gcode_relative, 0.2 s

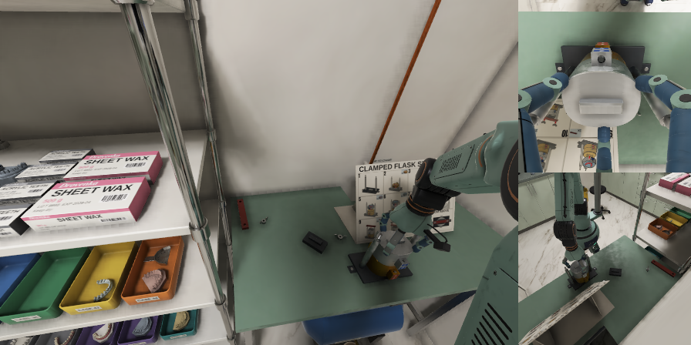R 334 -264 142, 0 0 -100, 51 86 0, 85, tips 0 -55 146, 41 24 146, -43 24 146. Base. Camera 59 196 663, 79 -13 -60, -16 -99 0

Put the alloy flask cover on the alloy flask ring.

G91 G1 X0.2 Y-0.1 Z-1.6 A0.0 B0.0 C0.0 S83.9
M100 (thumb) 0.0 -22.6 2.7
M100 (index) 29.3 15.7 7.9
M100 (middle) -30.9 17.4 8.0
